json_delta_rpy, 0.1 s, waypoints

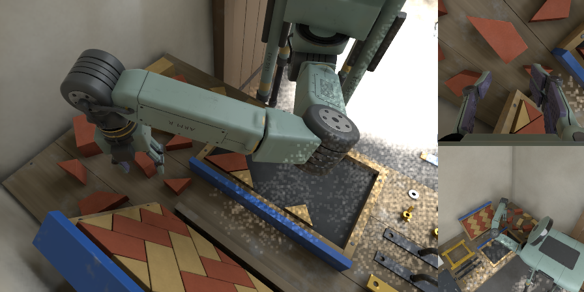R 683 -253 948, -2 0 -100, -51 86 1, 64. Base. Camera 860 20 1454, -48 -23 -84, -42 91 -1

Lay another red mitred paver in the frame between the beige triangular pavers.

{"arm": {"position": {"x": 73.6, "y": -60.3, "z": -2.7}, "rotation": {"roll": -0.1, "pitch": -0.8, "yaw": -42.4}}, "base": {"forward": 0.6, "left": -0.7, "turn_left": 0.0}}
